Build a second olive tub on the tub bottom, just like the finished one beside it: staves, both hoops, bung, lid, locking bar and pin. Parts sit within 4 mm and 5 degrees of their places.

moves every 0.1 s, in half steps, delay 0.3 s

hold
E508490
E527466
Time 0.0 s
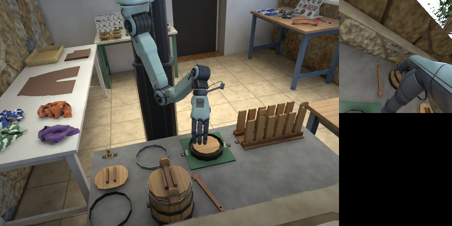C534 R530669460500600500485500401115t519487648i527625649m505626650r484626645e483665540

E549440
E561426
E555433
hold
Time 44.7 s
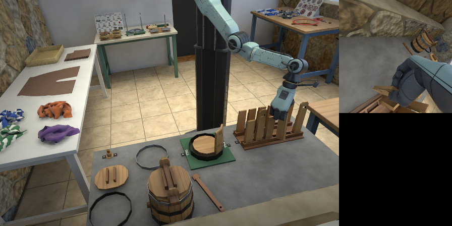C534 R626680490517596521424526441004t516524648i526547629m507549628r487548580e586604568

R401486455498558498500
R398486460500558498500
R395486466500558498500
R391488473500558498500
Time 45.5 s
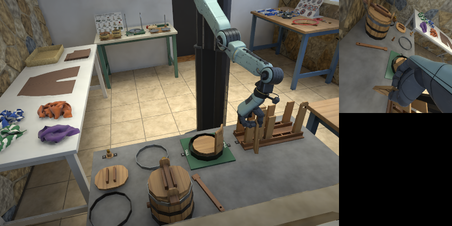C534 R581675471531595498408530523004t516524648i526547629m507549628r487548580e566594549

R392502510504558499500
R398508519504556499500
R409520532504556499500
R426528542504558499500
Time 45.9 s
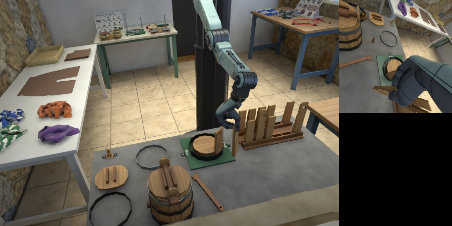C534 R556674470528595486428531562004t516524648i526547629m507549628r487548580e552594545

R447534548504556501500
R465534548502550500500
R484528537502536498500
R495518522502522500500
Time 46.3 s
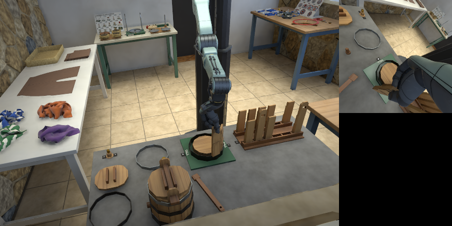C534 R538681479519595477467529590004t516524648i526547629m507549628r487548580e541602550

R498508510500512500500
hold
R500500502
hold
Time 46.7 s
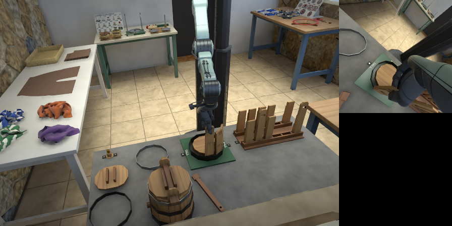C534 R536685484516595474482529594004t516524648i526547629m507549628r487548580e538608555

hold
hold
R500500500
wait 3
R504500503502502500500
R509502504504504499500
R513504505504504499500
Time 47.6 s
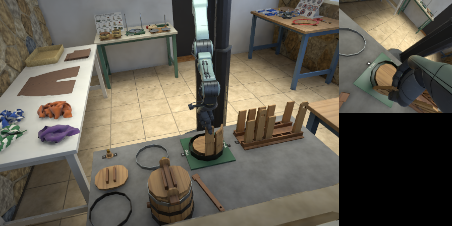C534 R536685484516595474481528594004t516524648i526547629m507549628r487548580e538608555

R513508505504502499500
R511514504
R508518502500502500500
R504522501
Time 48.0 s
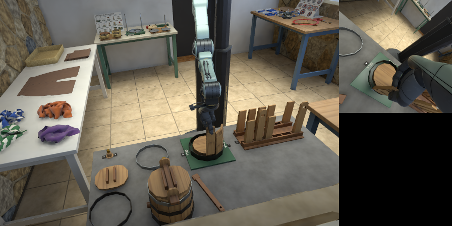C534 R539687485516596478484525595004t516524648i526547629m507549628r487548580e539606553

R500526500498500498500
R498528502496500497500
R498526502496500499500
R500520500
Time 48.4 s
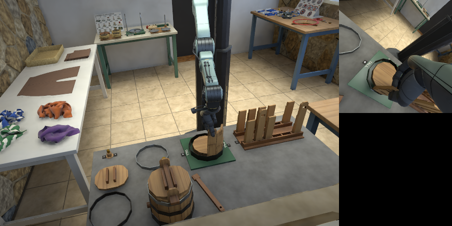C534 R540692485516596477484525595004t516524648i526547629m507549628r487548580e539604552

R500512500498500500500
R500506500
R500502500498500500500
hold
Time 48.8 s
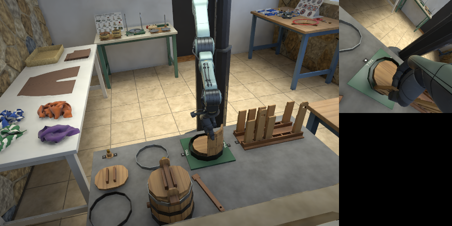C534 R540696485517595475485527595004t516524648i526547629m507548628r487548580e539604552

hold
Rt503503500i500493496m500496498
Rt507479501m500494496
Rt511479500i500493496m500493494
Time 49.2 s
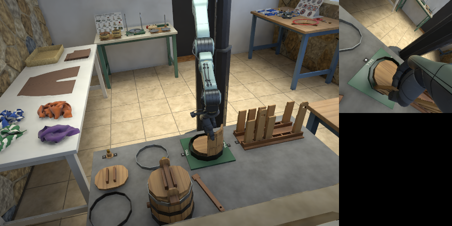C534 R540696485517595475485528595004t516524648i526547629m507548628r487548580e539605552

Rt511482500i501493495
Rt500493499i500497497m500501500
Rt493501499i500499498m500504503
Rt492504500i499501500
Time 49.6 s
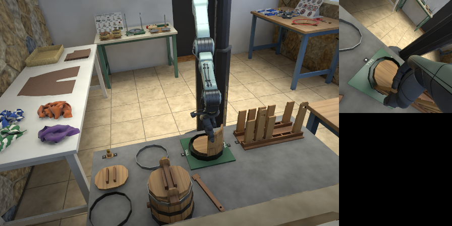C534 R540697485517595475485528595019t527502649i527539625m507541622r487548580e539605552

Rt494499499i499503501m500502502
Ri500505503
Rt498496499i500505504
Rt500499500i500501502
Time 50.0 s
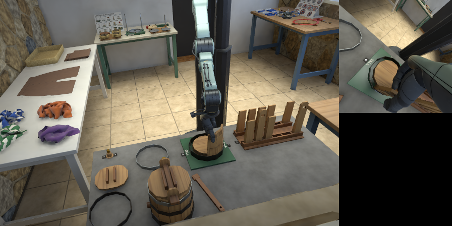C534 R540696485517595475485528595020t519504649i526541625m507545625r487548580e539605552

Rt501502500i500498499
Rt502504501
R499496504t502504501
R499488506t501504501
R498474510
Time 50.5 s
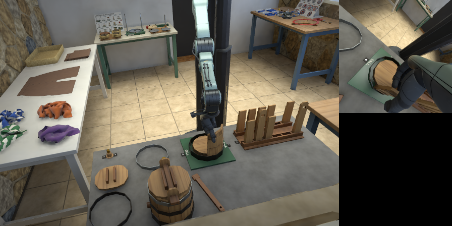C534 R540696485517595475485528595023t518502648i526543627m507545626r487548580e539605552

R500460508500498500500i500499500
R510456502500492500500t501501500
R524460493500484500500
R545474483498472500500
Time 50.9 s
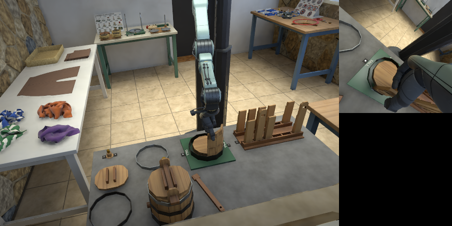C534 R540691487517595475484528595018t519507649i526542626m507545626r487548580e539610557

R563484474498460498500
R573492474498450498500t499499500
R577494475496444497500
R574494481495444497500
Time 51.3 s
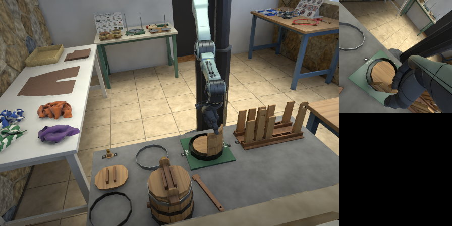C534 R547685484522595477469529590017t520507649i526542626m507545626r487548580e545608555

R571492484495444497500t500499500
R568492488495444497500
R567492492494444499500
R564494495494444499500
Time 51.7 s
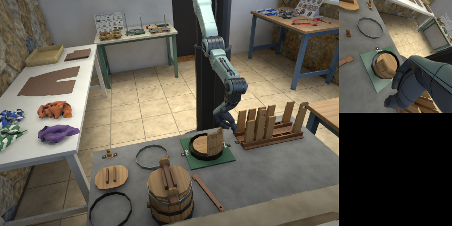C534 R564683480532594486435532569018t519507649i526542626m507545626r487548580e555603552

R564492497495444497500
R561490501495444497500
R559490502492444498500
R556490506492444498500
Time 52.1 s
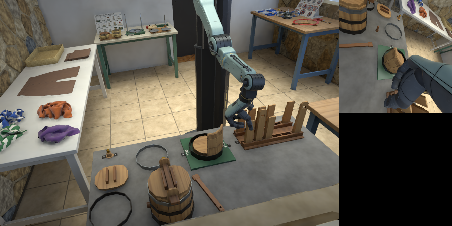C534 R581681478537593500411536528018t519506649i526542626m507545626r487548580e563603555

R555492510494444499500
R555490510494444499500
R555490512494444499500
R552492513494444499500
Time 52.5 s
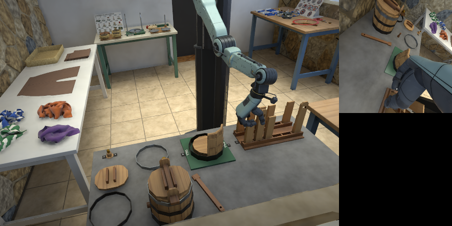C534 R593679480536593511408537490018t519506649i526542626m507545626r487548580e568608561

R550494517494444499500
R549492520496444499500
R548494522496444499500
R546496524494444499500
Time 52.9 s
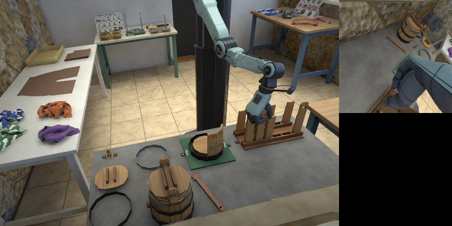C534 R604677483529593522421536450018t519506649i526542626m507545626r487548580e571613567

R545498528494444499500
R543500529496444499500
R542506533496444499500
R540512535496444499500
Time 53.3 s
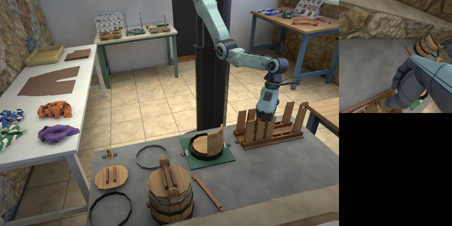C534 R616676489516594529455533417018t519506649i526542626m507545626r487548580e573617574

R537518538496444499500
R535530540496448499500
R526544540498456500500
R518556532498468500500
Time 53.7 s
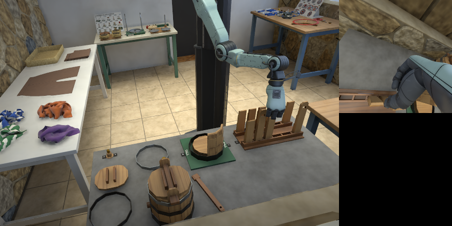C534 R623678496504595530491530405018t519506649i526542626m507545626r487548580e573622580

R510562520498482500500
R503556513500492500500
R498544508
R496528507
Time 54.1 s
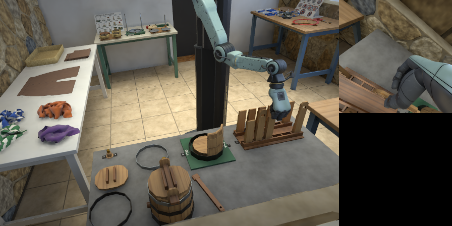C534 R628689504494596528519528406018t519506649i526542626m507545626r487548580e572625585

R497514505
R499504504
R500502502
hold
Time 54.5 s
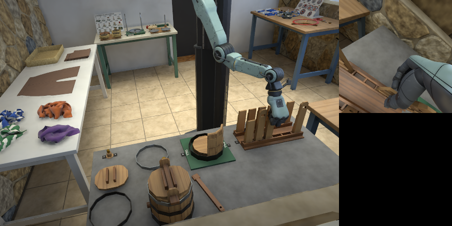C534 R628697505493596528521529407018t519506649i526542626m507545626r487548580e571626586

hold
hold
hold
Rt499524500
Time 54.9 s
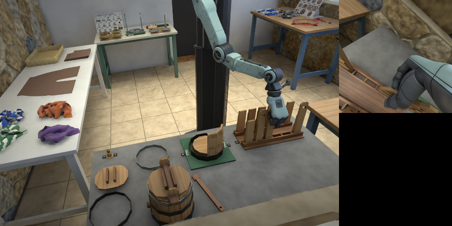C534 R628698506493596528521529407018t519506649i526542626m507545626r487548580e571626587

Rt498525500
Rt500530497
Rt501533492i500498498
Rt499533491i500496496
Rt498533491i500492494
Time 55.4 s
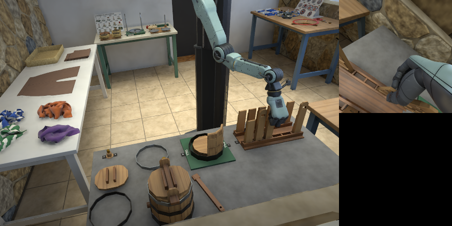C534 R628697506494596528521528406005t518521650i526544628m507546626r487548580e571626586

Rt497533490i500492494m501496499
Rt496533490i499492495m501494499
Rt495534490
hold
hold
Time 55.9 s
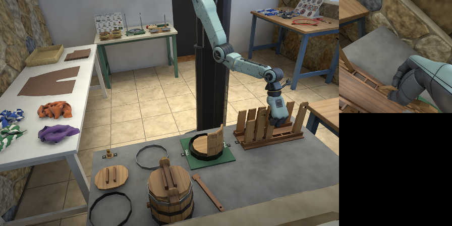C534 R628697506494596528521528406004t517524649i526546629m507548628r487548580e571626586

R500492502
R500478502
R500458498500498500500
R501444494500496500500
R504444480500486500500
R505452464500476502500
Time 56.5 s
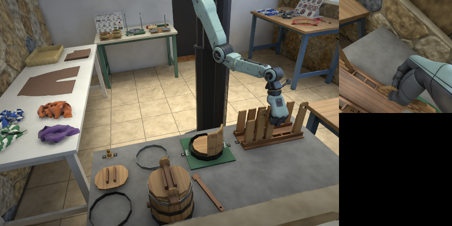C534 R628693505494596527521528406004t517524649i526546629m507548628r487548580e571626587

R495464448497464504500
R480476439497452505500
R464482439497446505500
R449484442495444503500
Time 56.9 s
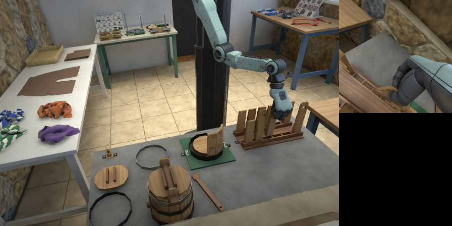C534 R629683500489596525534527410004t516524649i526546629m507548629r487548580e572622581

R437486450495444503500
R429488457497444504500
R422490461499446506500
R416490464499446506500
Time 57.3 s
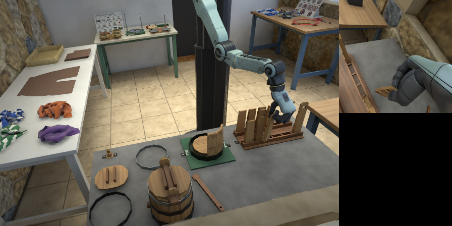C534 R617679485476596513571526434004t516524649i526546629m507548629r487548580e569617571

R410490469501444504500
R403492474503444507500
R397492476503444507500
R394492480503442505500
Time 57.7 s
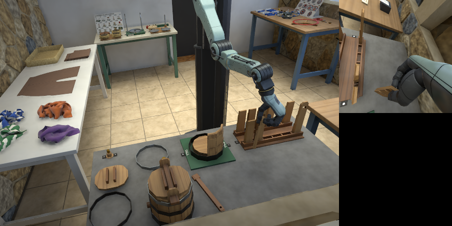C534 R598677476469595500591529470004t516524649i526546629m507548629r487548580e561612562

R393494486503442505500
R390496489505444505500
R388498497505444505500
R387500503505444505500
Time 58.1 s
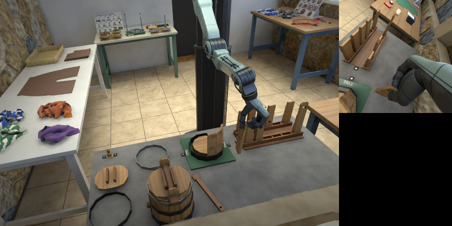C534 R578675471468594489594532507004t516524649i526546629m507548629r487548580e551606554

R389506511507444504500
R394508519507442504500
R404516529508442502500
R416522540508444502500
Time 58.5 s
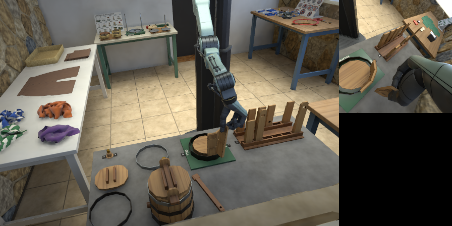C534 R550676471475594478579533552004t516524649i526546629m507548629r487548580e541600548

R435526548507446504500
R456532554505448503500
R476526544504460501500
R492518529504476503500
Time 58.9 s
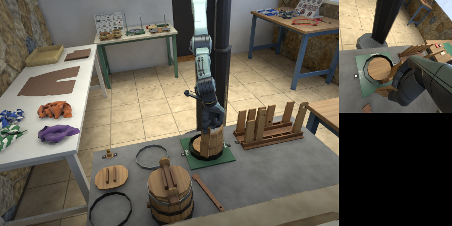C534 R533680477485595474553530579004t516524649i526546629m507548629r487548580e534602551

R497510514502488502500
R501506506500494502500
hold
hold
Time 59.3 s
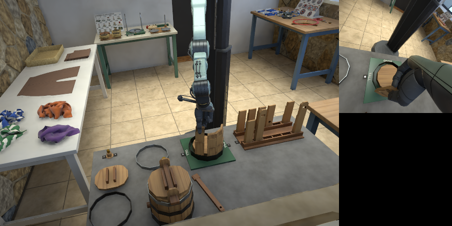C534 R529685486492596473529528591004t516524649i526546629m507548629r487548580e534609556

hold
hold
hold
hold
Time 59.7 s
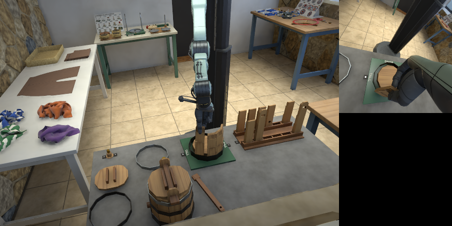C534 R529685486491596473528529592004t516524649i526546629m507548629r487548580e534610557

R504500501502502498500
R508500500505502497500
R513502497505504497500
R513508497505504495500
R511514498505502497500
R507516497502502498500
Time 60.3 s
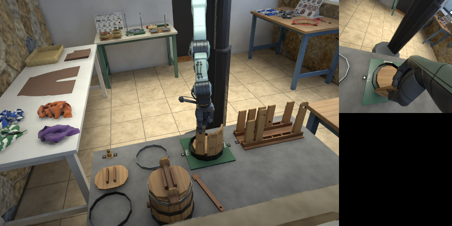C534 R530685486493597475530526592004t516524649i526546629m507548629r487548580e535607554

R504522501
R502526502498500500500
R500528500496500501500
R500526500496500501500
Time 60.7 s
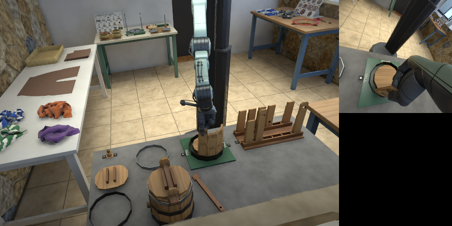C534 R532689485494597478532523592004t516524649i526546629m507548629r487548580e535602550

R500520500
R500512500498500500500
R500506498
R500502500498500502500
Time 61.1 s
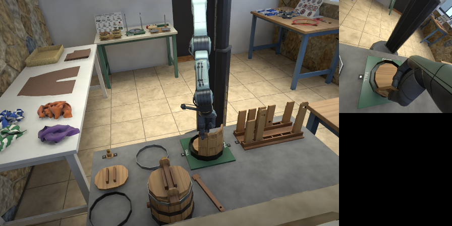C534 R532695486493597476532525591004t516524649i526546629m507548629r487548580e535601549

hold
hold
Rt502502499i500494495m500497496
Rt506477500i500492493m499495494
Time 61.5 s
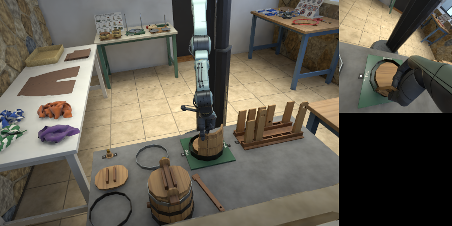C534 R532696486493597475532526591004t516524649i526546629m507548629r487548580e535602550

Rt510478500i500492492m499493492
Rt511483500i500492493m499496496
R500500500t500493500i499496497m501501502
Rt494500500i499499500m501503504
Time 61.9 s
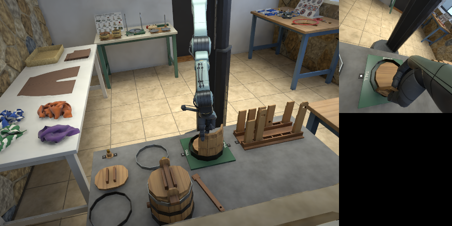C534 R532696486493597475532526591016t522507649i526540624m506543623r487548580e535602550

Rt492503499i499503503m501503504
Rt494497499i500506506m500502502
Ri501508507
Rt499497499
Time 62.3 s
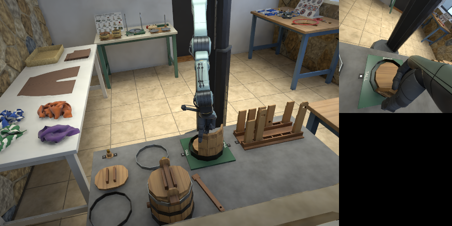C534 R532696486493597475532526591021t521501649i526539623m507544625r487548580e535602550

Rt501500500i500500499
Rt501504500i500496496
Rt502508500
R502496502t502507500i500497498
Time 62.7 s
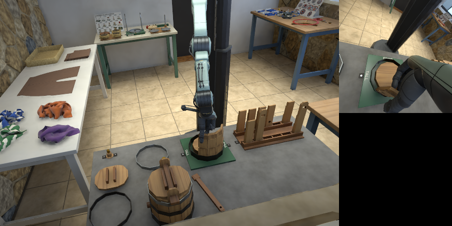C534 R532696486493597475532526591028t517499648i526546630m507546626r487548580e535602550

R503488507t501505500
R502472509
R504458509500502500500
R511454506500510500500
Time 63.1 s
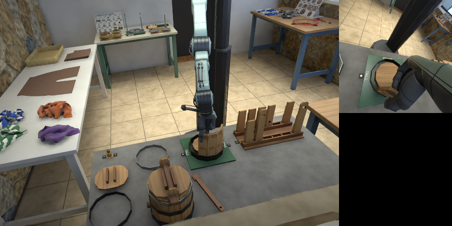C534 R533695486493597475532526591018t519507648i526542626m507546626r487548580e535605552

R518458500502522500500t500499500
R528472492502536500500
R539488490502546502500
R545498491504554503500
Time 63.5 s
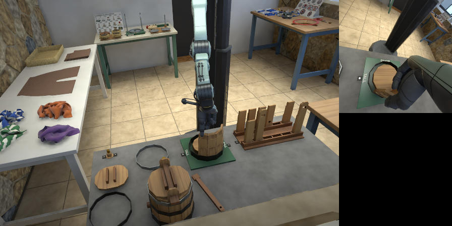C534 R535685487490597476540526588017t519508648i526541626m507546626r487548580e536610557

R548500494502558502500
R547502498500558502500
R549504502500558502500
R548502504500556502500
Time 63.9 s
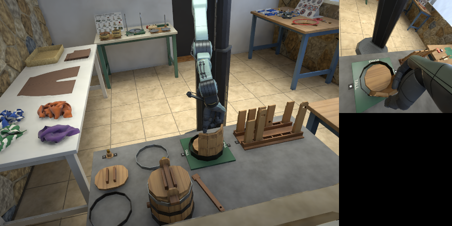C534 R544684486480597484571526566017t519507648i526541626m507546626r487548580e538609556

R548500506500556502500
R549502508500558502500
R551500511498558500500
R550498513498558500500
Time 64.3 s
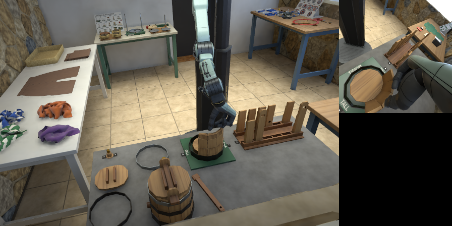C534 R553684487473596493590528534017t519507648i526541626m507546626r487548580e541615562

R552496515500558502500
R552494515500558502500
R552496515498556502500
R552496515498556502500
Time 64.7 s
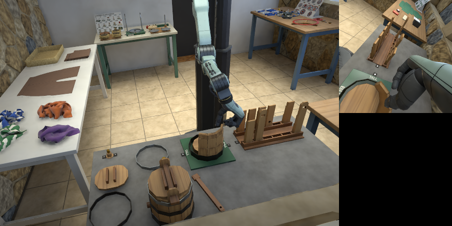C534 R566684490471595508594530485017t519507648i526541626m507546626r487548580e545622570

R554494515498558502500
R554494513498558500500
R554496513498558500500
R555500512498558500500
